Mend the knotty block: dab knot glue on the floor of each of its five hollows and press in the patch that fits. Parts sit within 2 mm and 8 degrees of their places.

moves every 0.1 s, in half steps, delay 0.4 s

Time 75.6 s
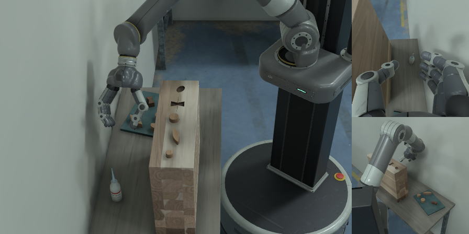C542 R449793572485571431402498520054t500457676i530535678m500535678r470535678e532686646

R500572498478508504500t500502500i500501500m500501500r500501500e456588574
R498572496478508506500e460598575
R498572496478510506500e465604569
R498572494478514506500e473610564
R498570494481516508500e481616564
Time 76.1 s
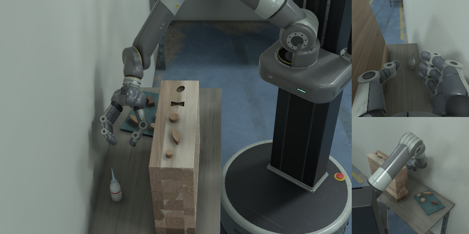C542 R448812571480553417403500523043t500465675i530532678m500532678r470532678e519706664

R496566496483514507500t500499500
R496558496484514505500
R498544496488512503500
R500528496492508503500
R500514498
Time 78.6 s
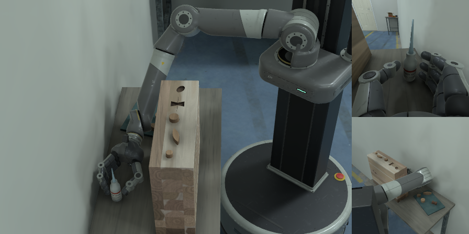C542 R440846552473521406404500528047t500463676i530534678m500534678r470534678e504759666

R498498500
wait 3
Rt500505500i500495500m500495500r500495500
hold
Ri500495500m500495500r500495500
Rt500504500i500495500m500495500r500495500
Rt500504500i500495500m500495500r500495500
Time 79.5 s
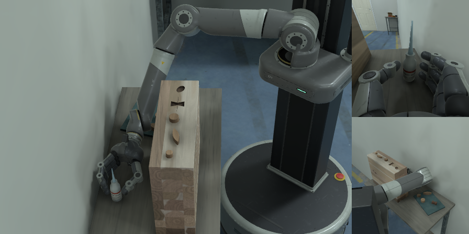C542 R440845552473521406404500528047t500464676i530534678m500534678r470534678e504758666

Rt500504500i500495500m500495500r500495500
Rt500504500i500495500m500495500r500495500
Rt500504500i500495500m500495500r500495500
Rt500499500i500495500m500500499r500501500
Ri500495500m500501500r500501500
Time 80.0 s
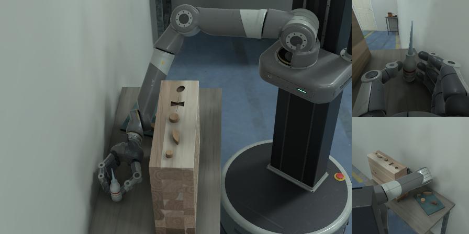C542 R440845552473521406404500528034t500470676i530527678m500527678r470527678e504758666

Ri500495500
Ri500495500
Ri500495500
Ri500495500
Ri500499500m500499500r500499500
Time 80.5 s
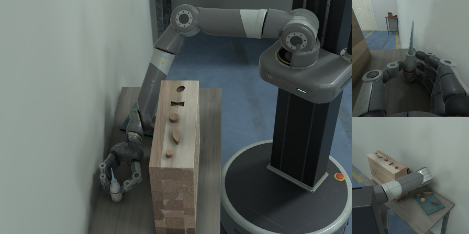C542 R440845552473521406404500528031t500470676i530520678m500525678r470525678e504758666

Rt500506498i500498499m500496499r500496499
Rt500512496i500495497m500494498r500493498
Rt500516495i500493497m500492497r500491497
Rm500493498
hold
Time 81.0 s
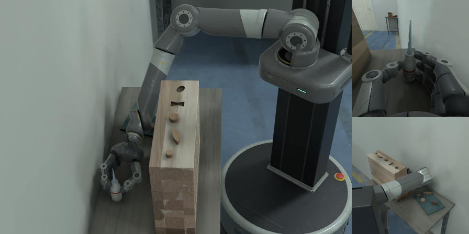C542 R440845552473521406404500528032t500470676i530515679m500525678r470525678e504758666

Ri500493498
hold
Rm500493498
R502488500502498500500
R504466502502496498500
R514440503503492488500e504432502
R528418504506484473500e507396485
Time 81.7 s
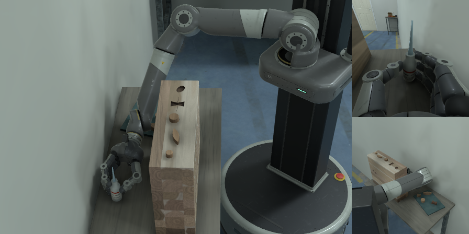C542 R440845552473521406404500528027t500472675i530514678m500523678r470523678e504758666

R535402505505482459500
R528390504500492446500
R520384502497502436500
R516382503495506432500
R514382503492510430500
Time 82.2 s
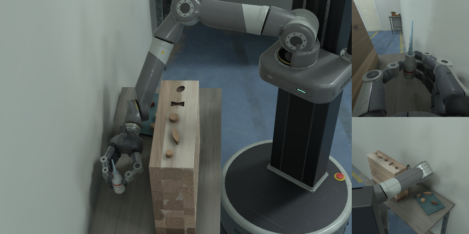C542 R444831553484527405403513520027t500472675i530514678m500523678r470523678e506737663

R514382503492512430500
R516386503493512432500
R518392505495512432500
R523398506497512432500
R527402508497512432500
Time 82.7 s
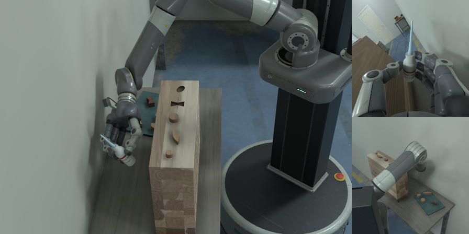C542 R449803554495529404425562522027t500472675i530514678m500523678r470523678e513713656

R533408507499514434500
R537414509501514434500
R541420509501514434500
R541426511501514432500
R545432512503514432500
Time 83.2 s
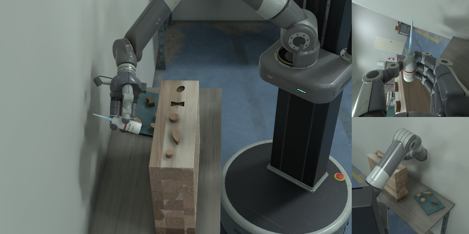C542 R455774556501527404481595526027t500472675i530514678m500523678r470523678e526693650

R549440512503514434500
R553452512503512434500
R557468514503512432500
R561484513505510431500
R567500515505510431500
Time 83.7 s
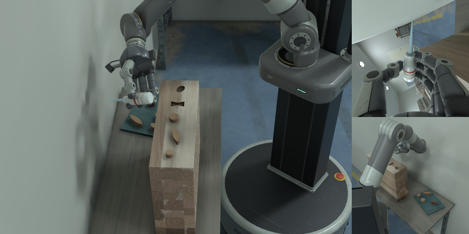C542 R466753559503527404544586526027t500472675i530514678m500523678r470523678e543678645

R569514513503508434500
R567524513501506440500
R557528512502506450500e507496508
R543526507503504464500
R526518504502500478500
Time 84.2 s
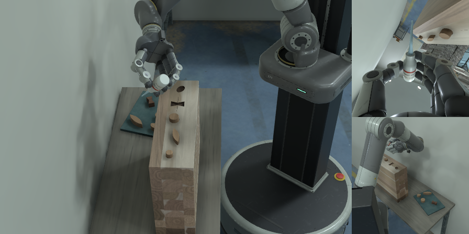C542 R484746563509527404592535519027t500472675i530514678m500523678r470523678e557669643

R512508501
R502502500500498498500
hold
hold
R502512504
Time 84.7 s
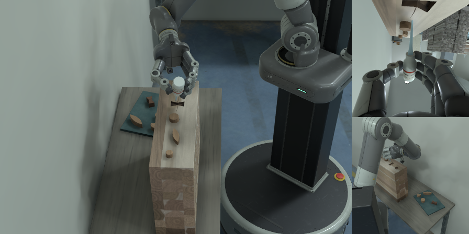C542 R496752566514525404599501515027t500472675i530514678m500523678r470523678e559668644

R505524508
R503526510
R501520508
R500512506
hold
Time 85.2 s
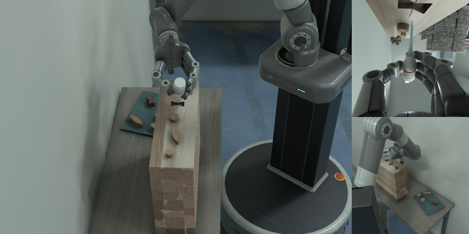C542 R497754566515524404599500516027t500472675i530514678m500523678r470523678e557669644

R500490496
R502478496
R507474517
R510478545
R511488567
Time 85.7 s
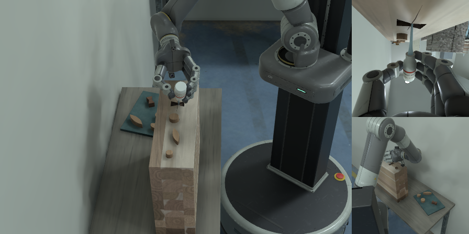C542 R497758568515524404599500515027t500472675i530514678m500523678r470523678e555670645

R510498573
R507510558
R503520538
R502524520
R499520512
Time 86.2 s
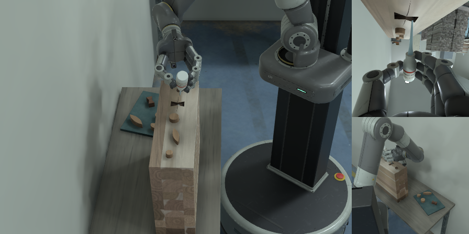C542 R499752578514525404599500515027t500472675i530514678m500523678r470523678e561668647

R500514506
R500508502
hold
hold
hold
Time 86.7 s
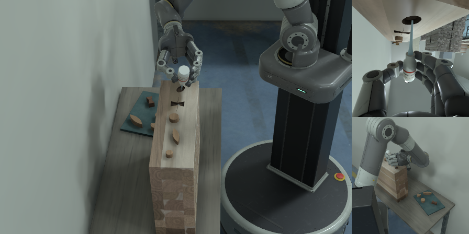C542 R500757586515524404599500515027t500472675i530514678m500523678r470523678e557669650

R499480492
R493458485500500506500
R468450480500496526500
R438452481500492548500
R416456481501490562500
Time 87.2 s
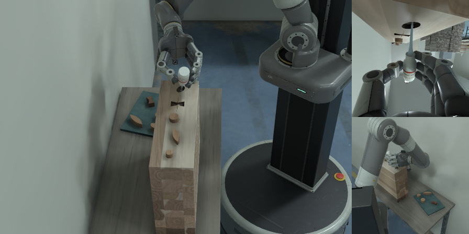C542 R499756585515524404599500515027t500472675i530513678m500523677r470523678e558669649

R414462479499490568500
R424482476498488572500
R432504473496486573500e463520511
R443526470494484571500
R453544470491482569500
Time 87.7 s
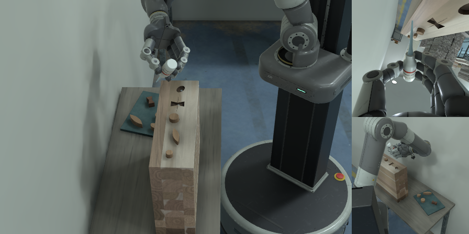C542 R485745580511530405590537522027t500472675i530513678m500523677r470523678e560668648

R459552465491482569500
R459556465492482571500
R459556467492480571500t500513496i500493496r500491497
R459556467493480569500
R461560467493480569500
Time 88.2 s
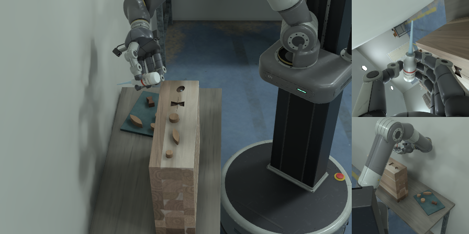C542 R469750572507530405543585530027t500472675i530513678m500523678r470523678e548675650

R463564469496480571500
R466574473498482570500
R470584474500484570500e451560514
R472598476504484570500e455560514
R474608478506486572500e457562511
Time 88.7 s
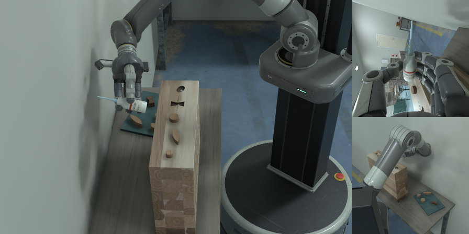C542 R457767562507527404468592524027t500472675i530513677m500523677r470523678e528691653

R478618482508488572500e461564511
R483626485512490571500e463568515
R483626487511492567500
R483624487507496560500
R481616489500506546500
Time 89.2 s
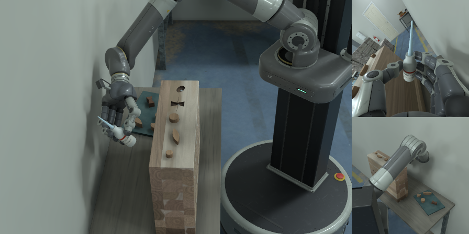C542 R449794555502533406415551516027t500472675i530513677m500523677r470523678e515709656

R479608494492516531500
R482598497487520519500
R482590497487522511500i500494498
R486578499491518507500
R494562498494512502500
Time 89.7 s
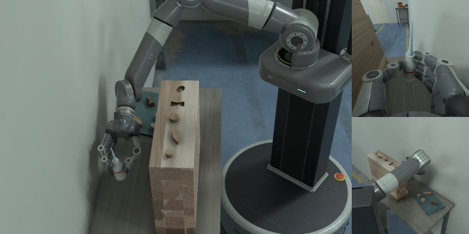C542 R443826552485533407402504518027t500472675i530513677m500523677r470523678e506735664

R498538500
R502518500
R500506500
R500502500
hold
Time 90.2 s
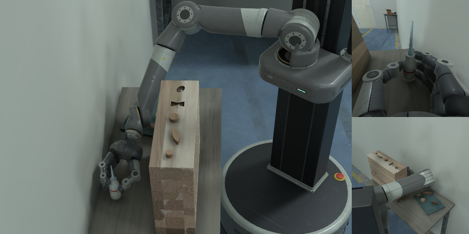C542 R439844552472524407404501529027t500472675i530513677m500523677r470523678e505758670

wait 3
Rt500506498i500497499m500496499r500496499
Rt500501500i500499500m500499500r500499500
Rt500498500i500502500m500502500r500502500
Rt500498500i500503500m500503500r500503500
Rt500497500i500504500m500504500r500504500
Rt500492500i500512500m500508500r500508500
Rt500492500i500517500m500508500r500508500
Rt500495500m500507500
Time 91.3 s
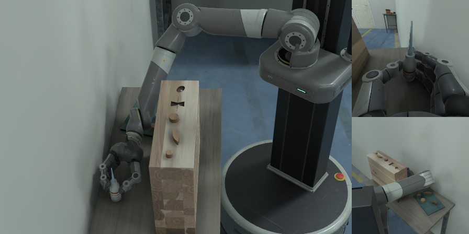C542 R439845552471524407405501530030t500470675i530515677m500524678r470525678e505761670

Rt500499500i500509500
hold
R505498510
R514494525498496502500
R522484548500492502500
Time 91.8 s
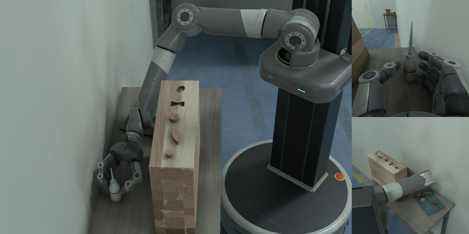C542 R439845552471524407405501530047t500463675i530532677m500533678r470534678e505761670

R527474566506488500500
R528462580510484497500
R527458588514480497500
R527460592518478497500
R529462592518478497500
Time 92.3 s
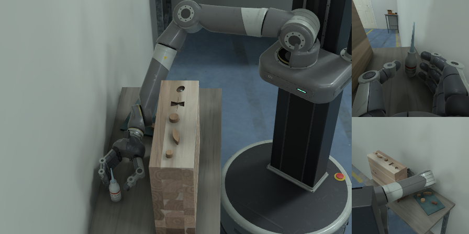C542 R443843559474525407404500526048t500463675i530534677m500535678r470534678e508754676

R531466592518480497500
R532472594518482499500
R534476596518482499500
R534478598516482499500
R533478592516484499500
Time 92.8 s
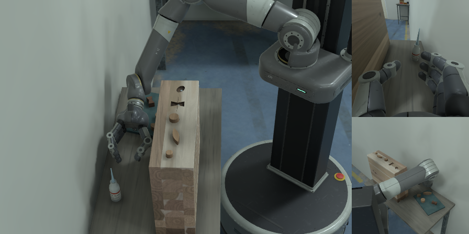C542 R451833584491538408400499510048t500463675i530534677m500535678r470534678e513729679

R531480584516486499500
R525484568512488499500
R518490547508490499500
R508494527506494500500
R503498510
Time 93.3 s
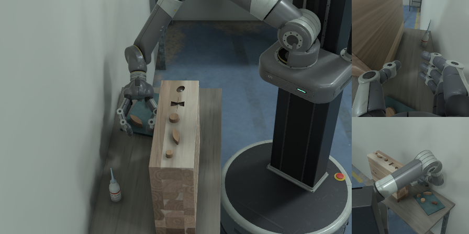C542 R459828607502551414400499497048t500463675i530534677m500535678r470534678e520716682

hold
R500500500500498498500
hold
hold
Rt500497501i500505502m500503501r500505501
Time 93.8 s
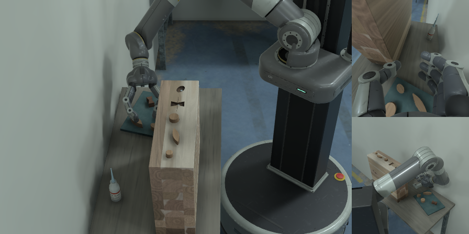C542 R464825619507557418400499491048t500463675i530534677m500535678r470534678e523711682

Rt500484505i500524504m500516504r500521503
Rt500463505i500556499m500532504r500552500
Rt500450500i500570487m500547500r500578482
Rt500459496i500555482r500565477
Ri500531484m500524496
